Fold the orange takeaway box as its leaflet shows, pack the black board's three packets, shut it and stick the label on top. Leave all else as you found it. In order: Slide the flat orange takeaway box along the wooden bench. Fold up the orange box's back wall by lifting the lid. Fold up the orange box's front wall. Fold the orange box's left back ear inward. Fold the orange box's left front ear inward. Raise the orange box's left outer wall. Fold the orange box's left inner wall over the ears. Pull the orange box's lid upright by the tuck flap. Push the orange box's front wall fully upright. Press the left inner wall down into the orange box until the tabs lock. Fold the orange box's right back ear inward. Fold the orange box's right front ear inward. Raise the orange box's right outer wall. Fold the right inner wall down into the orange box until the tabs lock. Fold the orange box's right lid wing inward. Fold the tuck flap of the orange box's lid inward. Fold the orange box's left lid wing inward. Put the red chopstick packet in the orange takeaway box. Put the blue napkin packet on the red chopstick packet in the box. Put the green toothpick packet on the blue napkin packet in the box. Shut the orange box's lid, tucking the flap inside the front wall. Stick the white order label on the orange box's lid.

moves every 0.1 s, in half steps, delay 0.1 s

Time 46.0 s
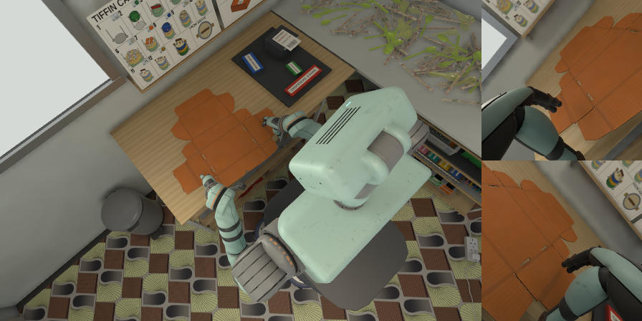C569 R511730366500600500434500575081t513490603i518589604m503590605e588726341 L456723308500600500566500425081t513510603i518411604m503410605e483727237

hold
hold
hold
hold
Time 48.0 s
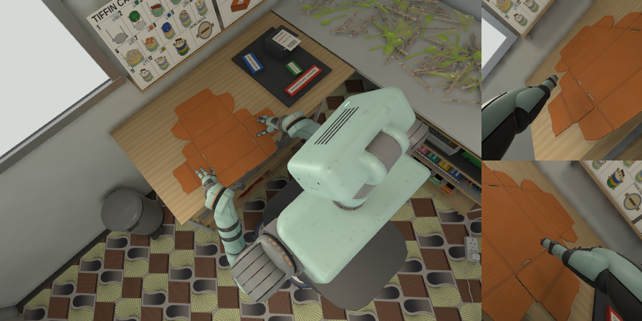C569 R510730366500600500434500575043t568561577i521614589m503619595e588726341 L455723308500600500566500425025t546413562i522380582m503372586e483727237

Rm500505494 Li500498497
R500498500500498500500t495503499i500502497 L500498500500502500500i500498497
R501508510502478501500i500501499 L496514517502522501500
R503520521501452503500 L491536539503548502500
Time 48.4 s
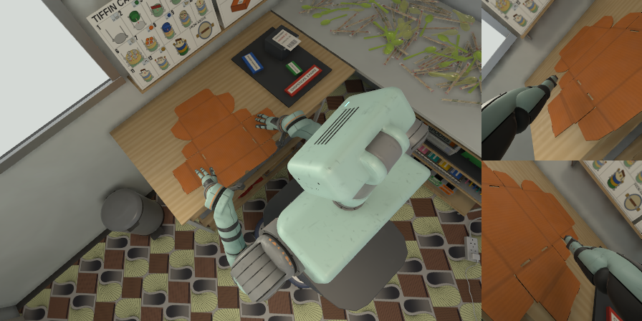C569 R510731366500600500431500573024t548587563i522619584m503628586e588726341 L455724309500600500564500423024t546413562i522381583m503372586e483727237

R503528528499440504500 L487546549504560501500
R502530530501436506500i500501499 L486546551504564501500
R500530529501436506500i500501499 L488548552506564502500e446478498
R498530529501438506500 L488548554506562502500e454482515
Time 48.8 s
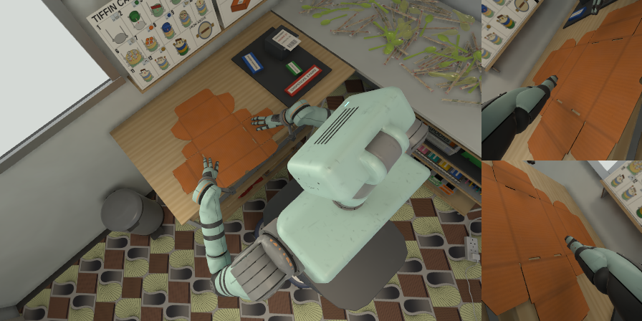C569 R510738372498600501406498535025t547587563i522620583m503628586e602718358 L452734320499600502523502403024t546413562i522381584m503372586e467722230

R480538527501446506500i500501499 L489554564504554501500e464488541
R459548523499456504500i500501499 L492560574504540501500
R466544516501474503500 L496552554504524501500
R487532506 L500534522
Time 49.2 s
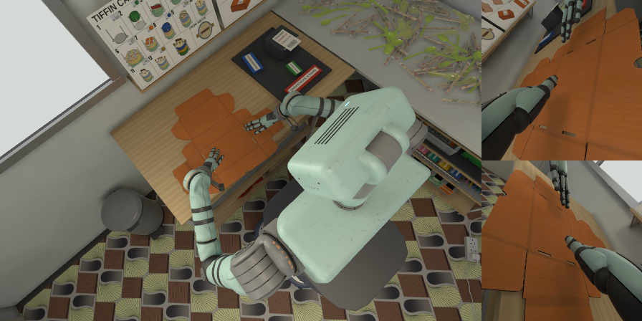C569 R504747378495600500400495498025t547587563i523621581m503628586e602711368 L450747334500600504488504401024t546413562i522381584m503372586e460719239

R499526497 L504526501
R503524495 L505524496
R505524496500500500500 L501524496
R507524500 L497526493
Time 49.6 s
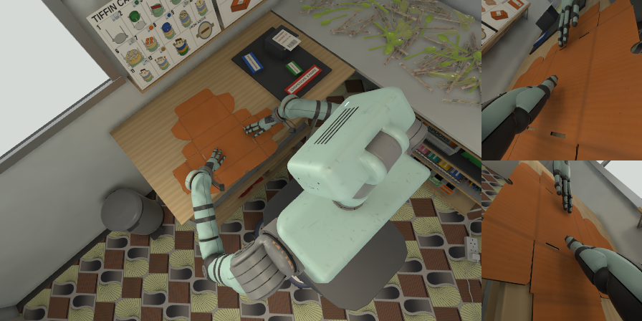C569 R504754378494600500400494497025t547587563i523621581m503628586e601712367 L450754335500600505486505401024t546413562i522381584m503372586e461720240

R506516502 L499516494
Rm500499501 Li500499498
Ri500498502m500499502
R500502500 Li501500499
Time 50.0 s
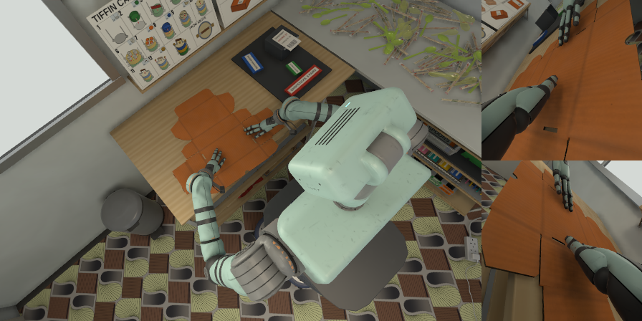C569 R505757378493600500400493496027t547587563i523622580m504632582e602713366 L450756335500600507486507401026t546413562i522380582m503369583e462720239

R501502498i500498502m500498503 L502502497i501500499m501504504
R513502492i500498501m500496505 L513504487496500499500i501500499m501504505
R525504483m500495506e519504486 L528506475i501500498
R535504475i500498502m501495507e529504481 L542504465i501503502
